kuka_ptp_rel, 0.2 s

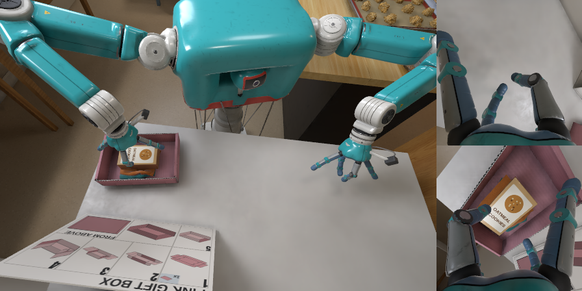R joints 45 116 -46 142 105 -71 52, 263 -396 876, -3 1 -100, 99 -15 -3, 80, tips 0 -47 123, 94 0 111, 0 47 123, -96 0 109. L joints 79 79 -75 131 63 -61 -120, 468 245 876, 52 -17 -84, 79 -28 55, 14, tips 0 14 123, 96 0 109, 0 -14 123, -96 0 108. Torso joints 336. Base. Camera 606 -216 1488, -45 13 -88, 19 98 5

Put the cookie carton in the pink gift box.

R: PTP_REL {A1 1.73, A2 -0.14, A3 2.09, A4 -0.53, A5 2.74, A6 -2.65, A7 0.17}
R: GRIP(107.7)
R: SET_thumb({thumb_x 0.0, thumb_y -11.0, thumb_z 0.0})
R: SET_middle({middle_x 0.0, middle_y 10.2, middle_z 0.1})
L: GRIP(14.0)
